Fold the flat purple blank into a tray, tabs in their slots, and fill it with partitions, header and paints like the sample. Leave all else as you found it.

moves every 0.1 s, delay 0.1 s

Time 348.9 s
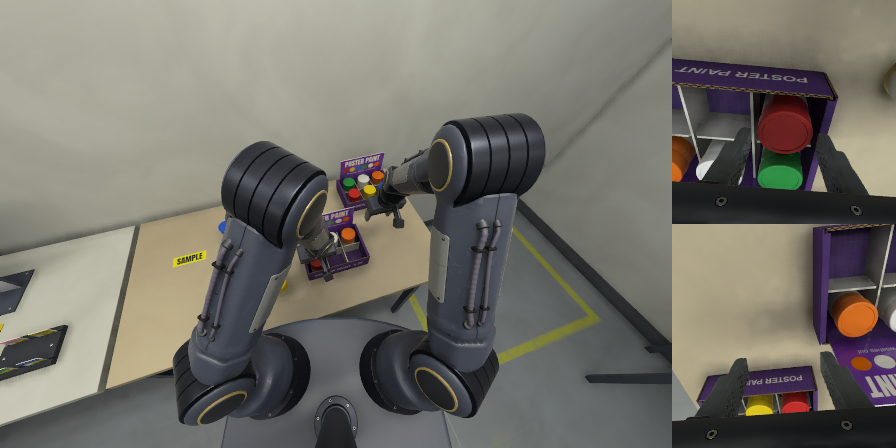C555 R531659362489597524408499462076e542542298 L483671336493597524404500472059e479543289 E499555

R440506463500473500500 L450465514493508498500
R439506462500473500500 L445468516492509498500
R439507461500473500500 L443469516492509499500
R440507461500473500500 L445469515492509499500
R439506460500472500500 L445468515491509499500
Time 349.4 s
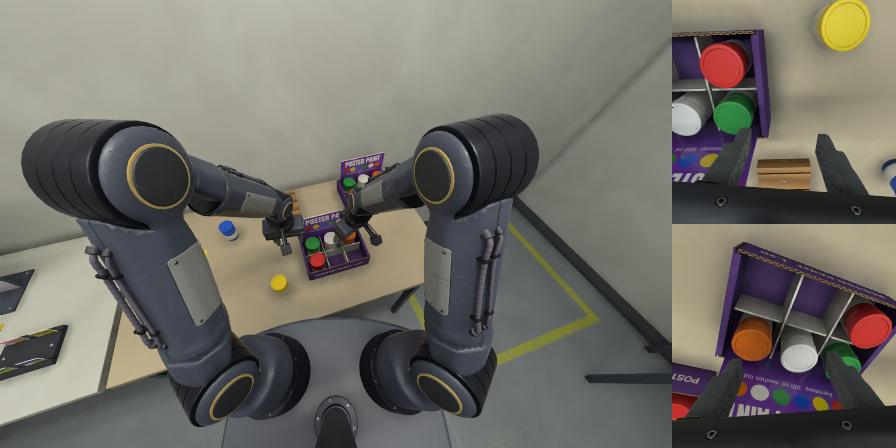C555 R504663345481597518432500426076e535542295 L459656343498599512401500486059e443537286 E499555

R441506460500472500500 L448470514492508500500
R441506461500472501500e473507497 L457475512493507500500
R441506461500473501500e471509497 L468482509495505500500
R442506461500473500500 L483491504
R445506463500474500500 L495497501
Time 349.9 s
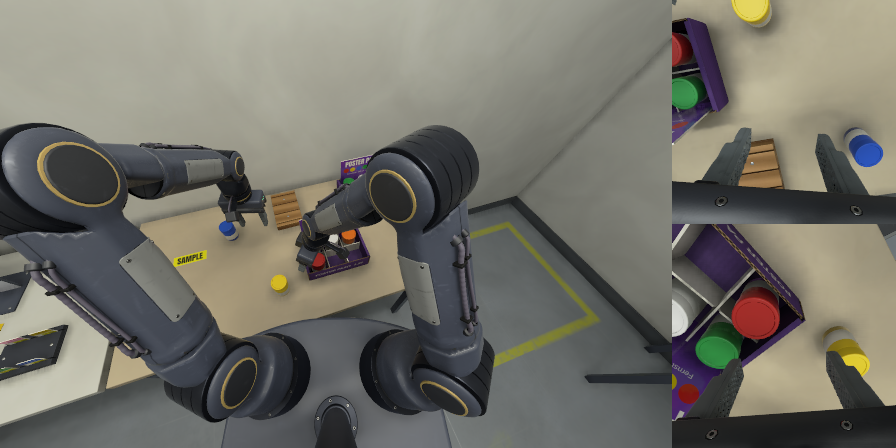C555 R473666325475597506476500403076e521546293 L437643349500600500400500497059e434539285 E499555

R455505469500479501500 L501499499500501501500
R467503477500484501500
R483501488 L502499499500500500500
R495500495500497500500
hold
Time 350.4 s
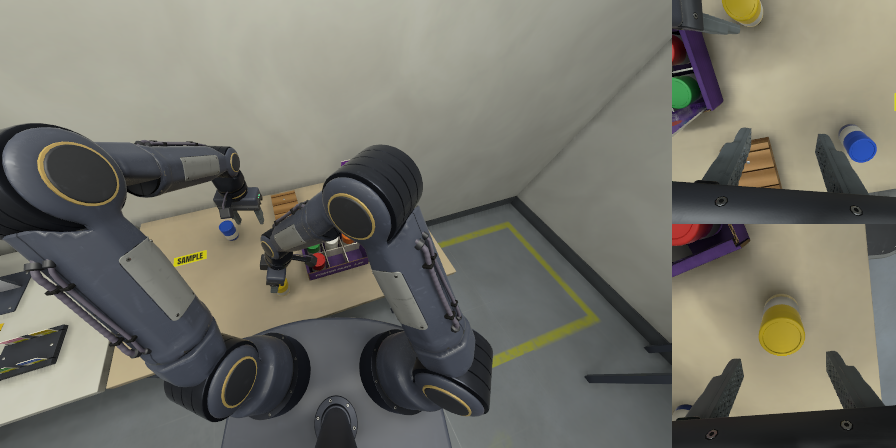C555 R455668314474597499504500400076e513550292 L436643349500600500400500498059e434539286 E499555

R501499500
R501499500
hold
hold
R502499500 L502499499
hold
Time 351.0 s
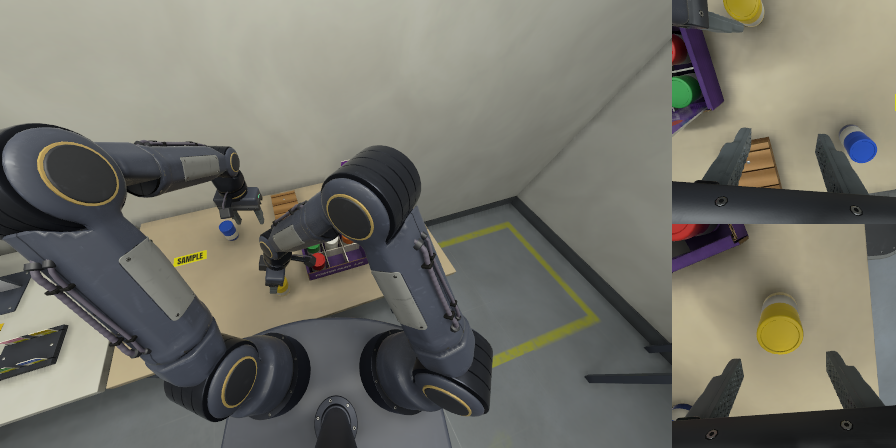C555 R455668314474597499505500400076e513550292 L436643349500600500400500498059e434539286 E499555

hold
hold
R501511499500500501500
R501523500
R501531500
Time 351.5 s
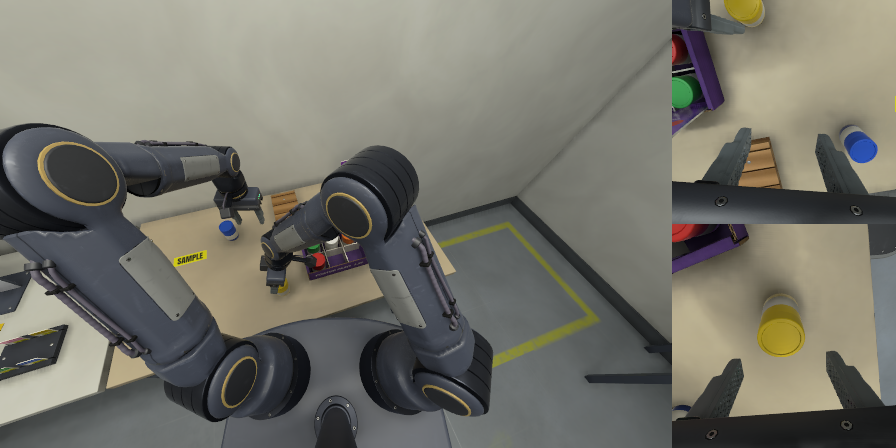C555 R455673314474596499505500400076e511552295 L437643349500600500400500498059e434539286 E499555

R501528501500501500500
R501517499
R501505499
hold
R501499500500500501460
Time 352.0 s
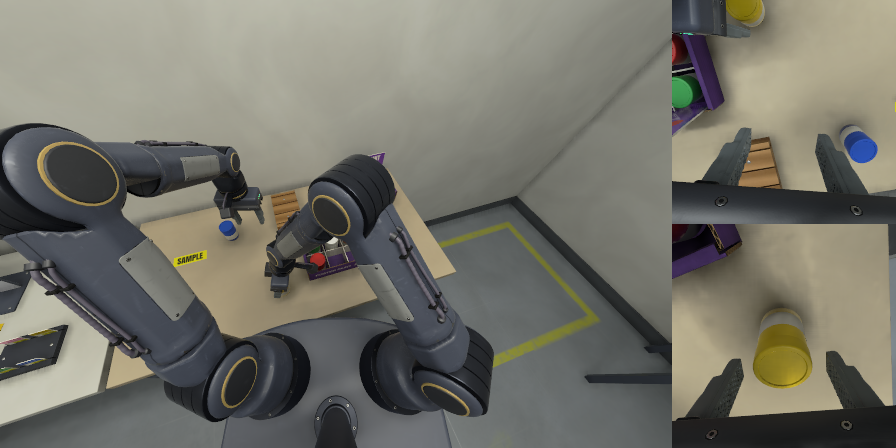C555 R455681314474597499504500400076e508557298 L437643349500600500400500498059e434539286 E499555

R501499500500500501460
R501499499500500500460
hold
hold
R501499499500500500460
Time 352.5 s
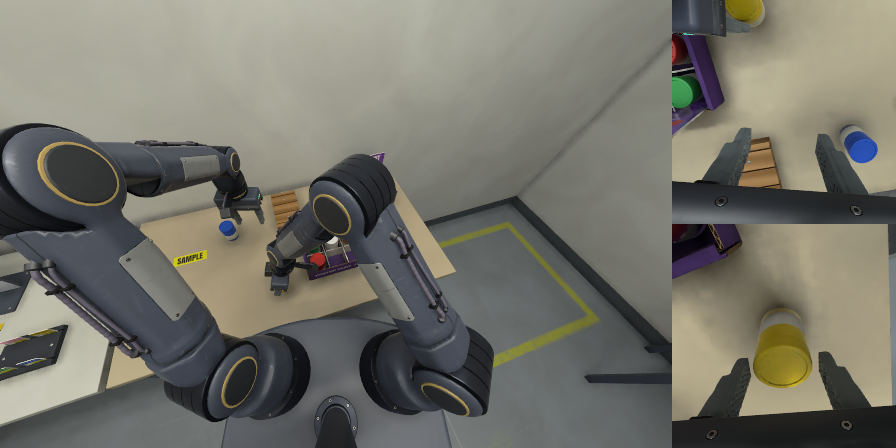C555 R455681314474596499504500400051e508557298 L437643349500600500400500498059e434539286 E499555

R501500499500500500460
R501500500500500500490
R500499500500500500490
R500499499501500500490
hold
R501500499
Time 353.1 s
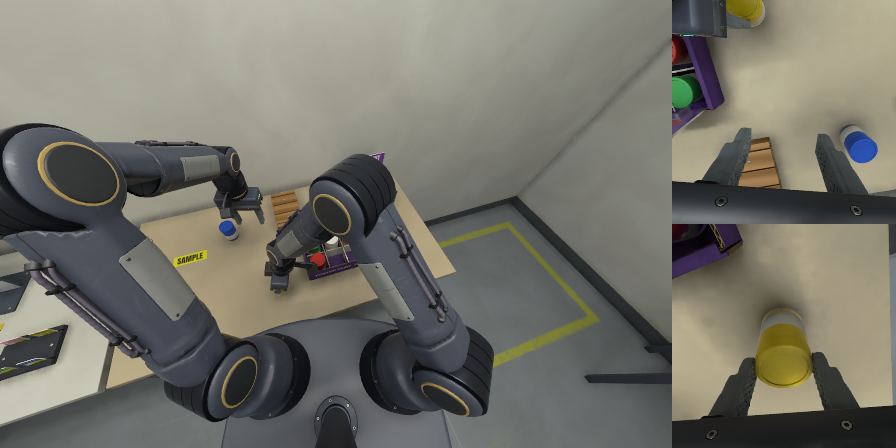C555 R455681314474596499504500400051e508557298 L437643349500600500400500498059e434539285 E499555

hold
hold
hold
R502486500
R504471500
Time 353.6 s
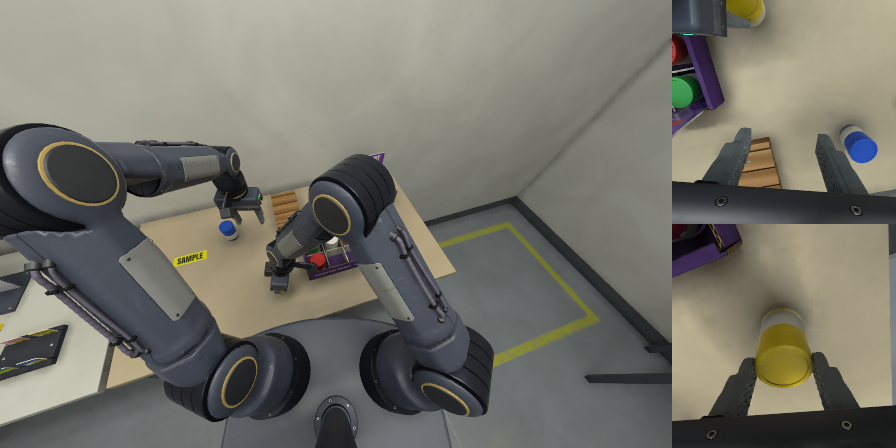C555 R455679314474597499504500400051e509556298 L437643349500600500400500498059e434539285 E499555

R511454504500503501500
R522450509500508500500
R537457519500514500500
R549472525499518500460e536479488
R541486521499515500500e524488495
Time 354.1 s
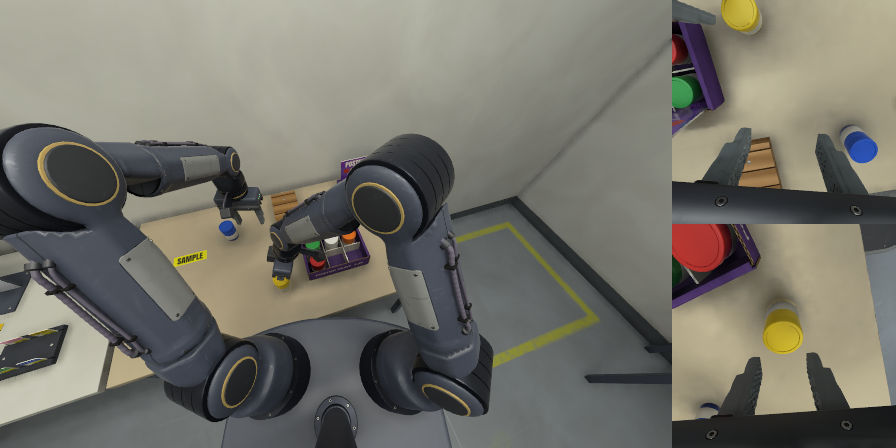C555 R466660320473596503490500400041e526542290 L437643349500600500400500498059e434539286 E499555

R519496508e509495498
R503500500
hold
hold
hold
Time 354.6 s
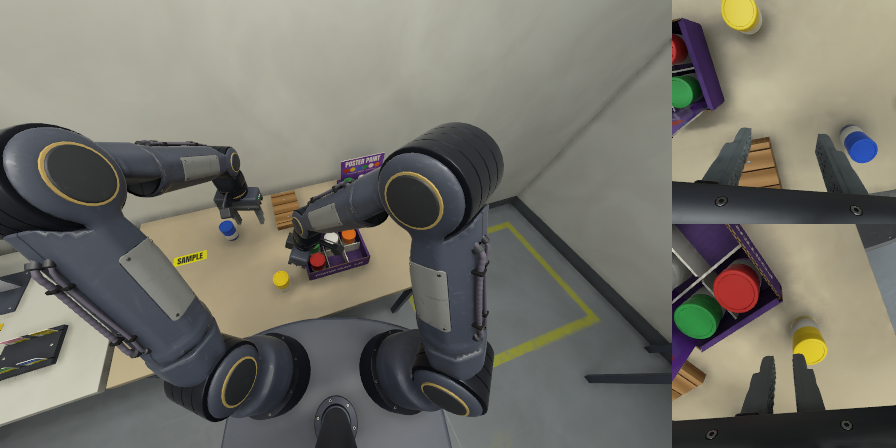C555 R474658324474596505481500402001e528541289 L437643349500600500400500498059e434539286 E499555

hold
hold
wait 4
R492505496500497500540
R483511492500493500540
R472517487500488500540
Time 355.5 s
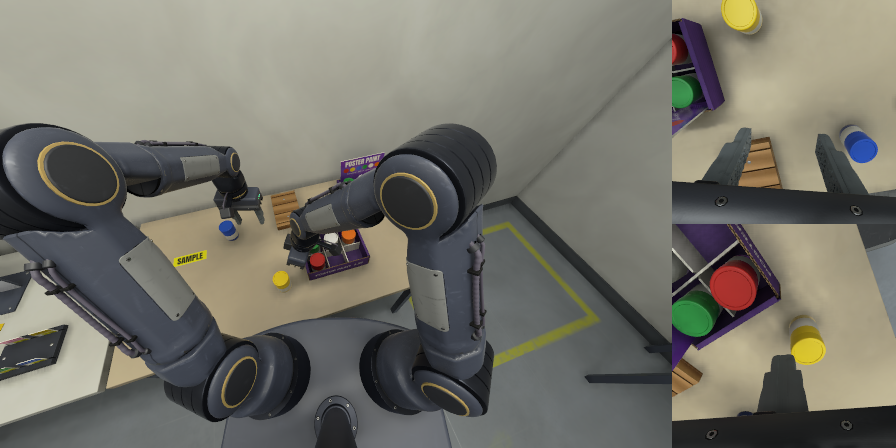C555 R469661322474596503487499401010e525543291 L437643349500600500400500498059e434539286 E499555

R466520485501486500540
R468519486501487500540
R476515489500490500540
R487507494500495500530
hold
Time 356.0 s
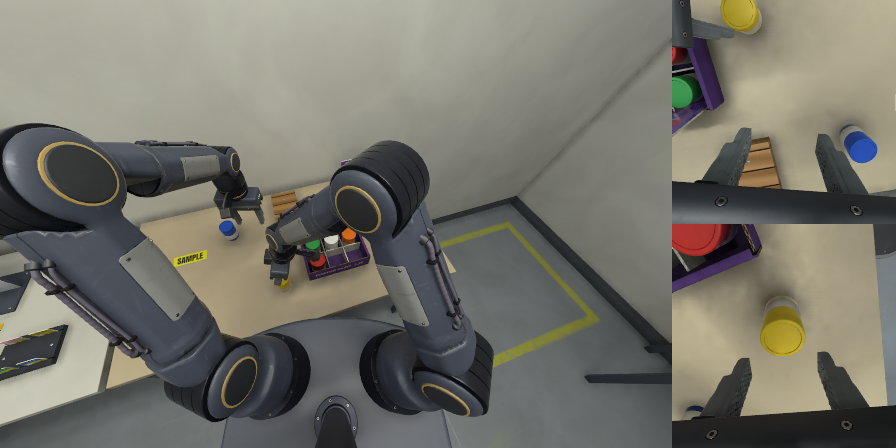C555 R457668317474597499504500400075e514550294 L437643349500600500400500498059e434539286 E499555

hold
hold
R501512500500500501500
R501524500
R501531500
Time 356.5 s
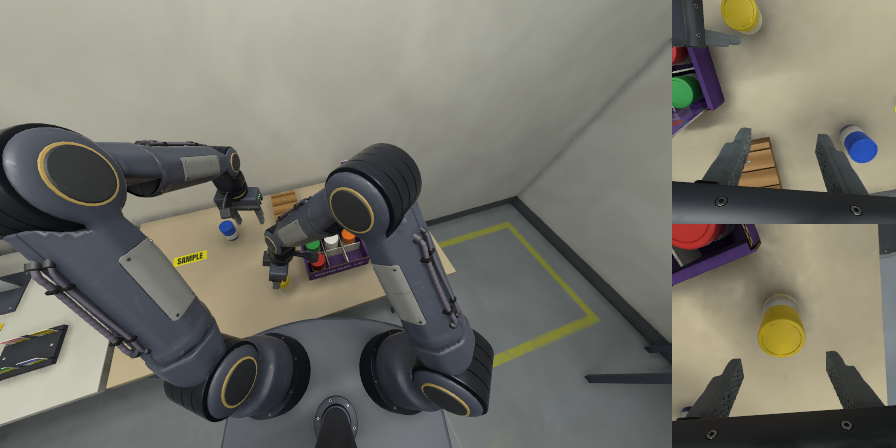C555 R456673317474596499504500400076e513553297 L437643349500600500400500498059e434539286 E499555

R501528500
R501517500
hold
hold
R501499499500499500460
R501500499500499500460
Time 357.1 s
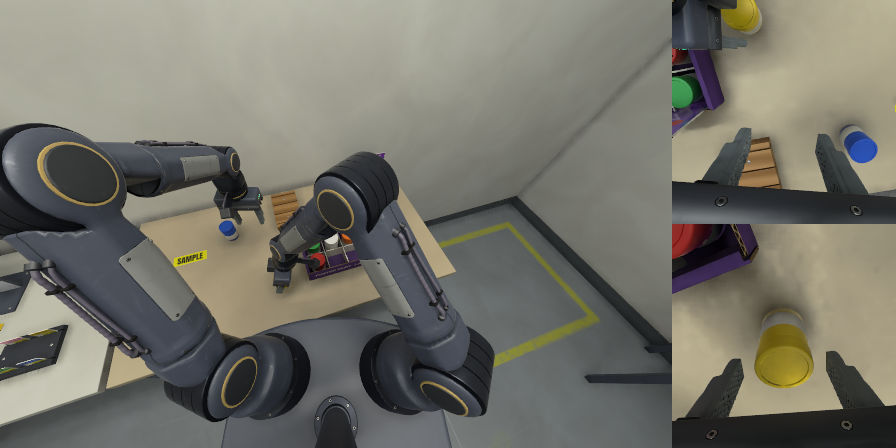C555 R456681318473596499505500400076e510558300 L437643349500600500400500498059e434539286 E499555

R501500499500500500460
hold
hold
R501499499500500500460
R501499499500500500490
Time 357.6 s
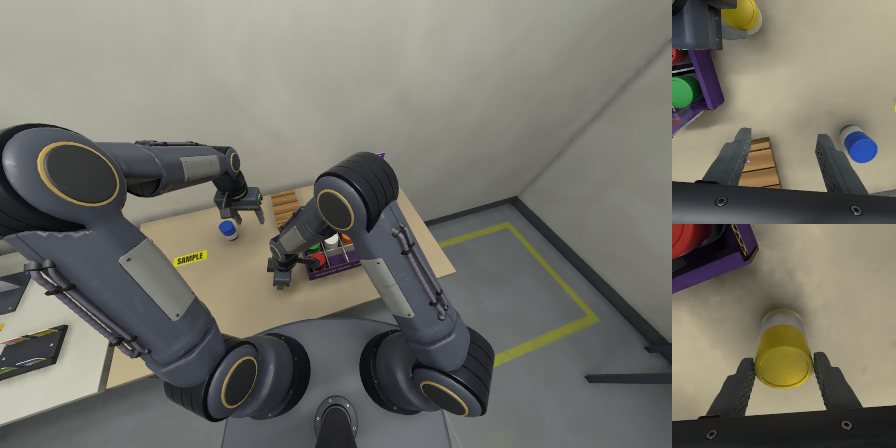C555 R456681318474596499505500400051e510558300 L437643349500600500400500498059e434539286 E499555

R501499499500500500490
R501499499500500500490
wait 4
R501486499
R503471500
R510455504501503501500
R521450508500507501500
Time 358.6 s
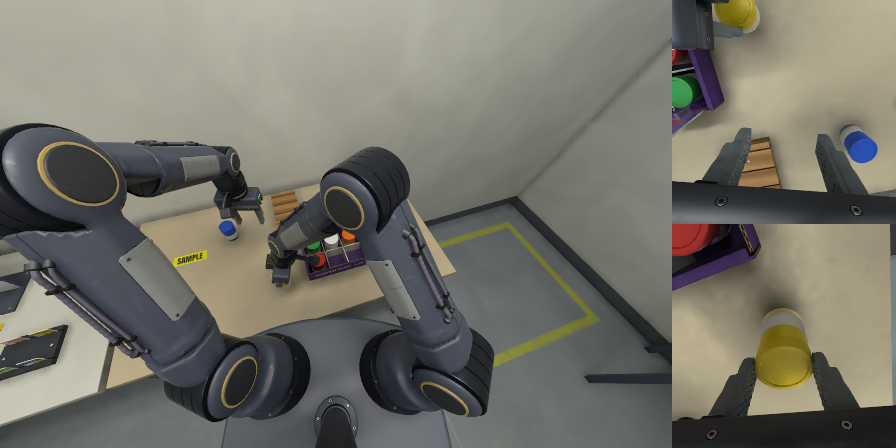C555 R458671318473596499503500400051e515551296 L437643349500600500400500498059e434539285 E499555

R535456516500513500500e535470480
R549469522500519500500
R556485525500521500500
R561494528500523500500
R560499528500523499500
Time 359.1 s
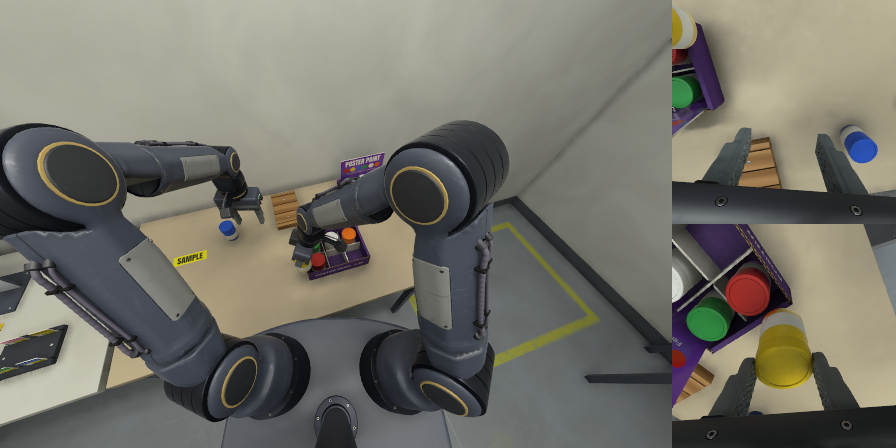C555 R482657330474596507472500404051e533540291 L437643349500600500400500498059e434539286 E499555

R557499526500522500500
R547499521500518500500
R536500516500513500500
R520500508500507499500
hold
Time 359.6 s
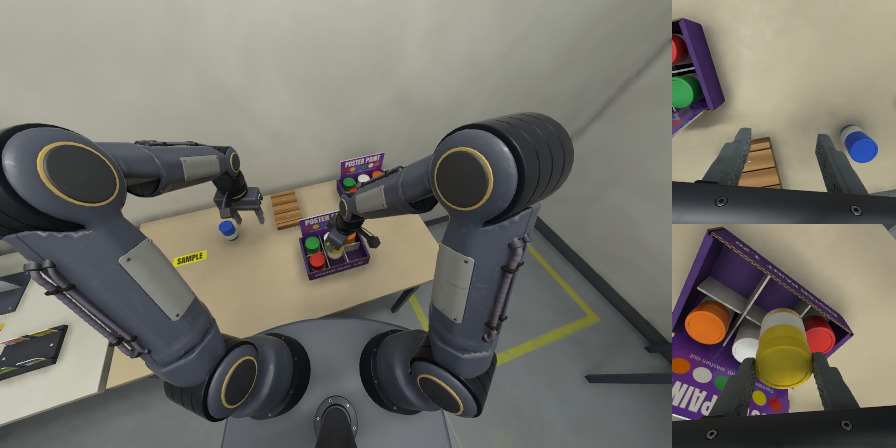C555 R503658340477596514446499416051e542539291 L436643349500600500400500498059e433539285 E499555

hold
hold
hold
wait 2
R499499499
hold
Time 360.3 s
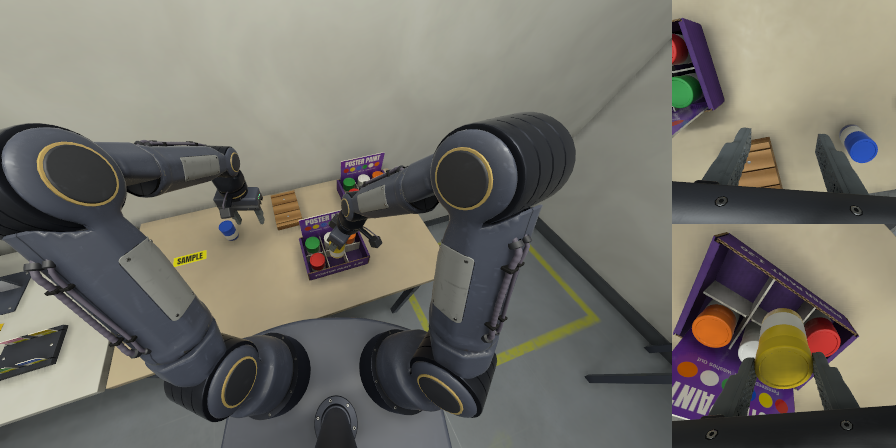C555 R503658340478596514446500416051e542539291 L437643349500600500400500498059e433539285 E499555

hold
hold
R501510499
R501523499
R501534499
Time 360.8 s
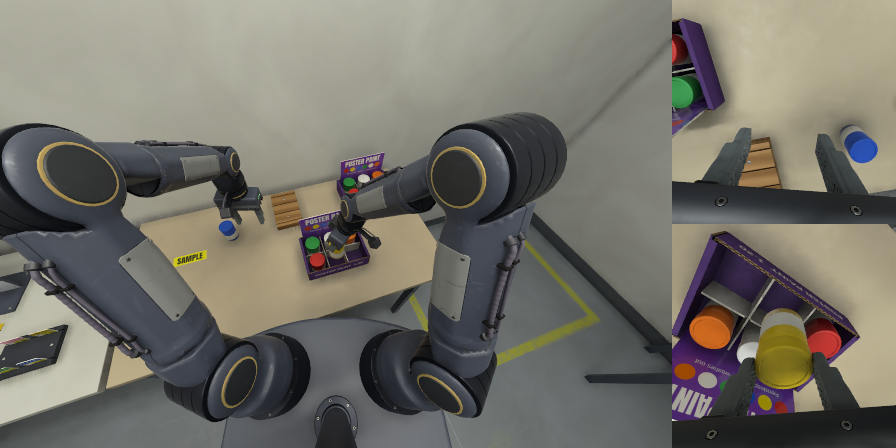C555 R503664340478596514446500416051e540541295 L437643349500600500400500498059e433539285 E499555

R501536499
R501534498
R501526498
R501519499
R501514499
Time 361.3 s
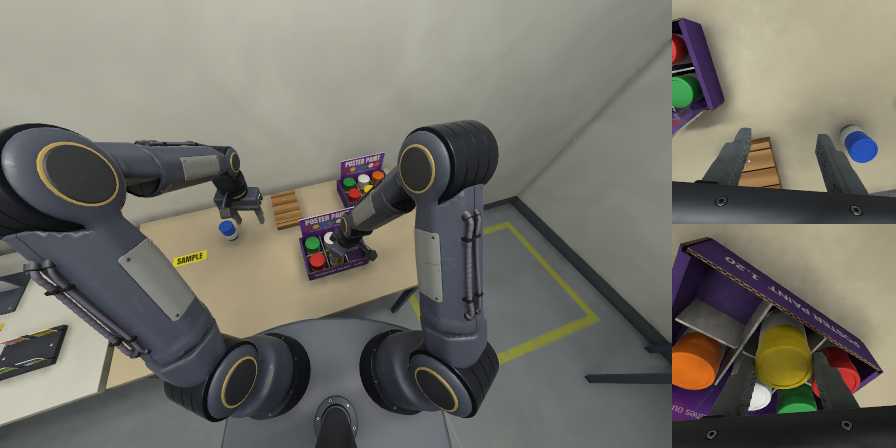C555 R503678339478596514446500416051e537550307 L437643349500600500400500498059e433539285 E499555

R500508499
hold
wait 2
R501500499500501500510
R501500499500501500508
R501500499500500500500
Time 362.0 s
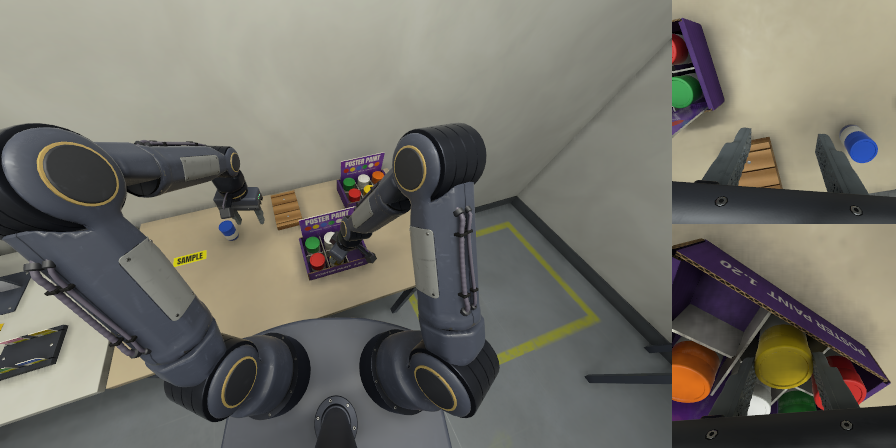C555 R503680339478596514446500416051e536551308 L437643349500600500400500498059e433539285 E499555

hold
hold
R500499499
R500492499 L495502501501499500517
R501479499 L486508506503497500500
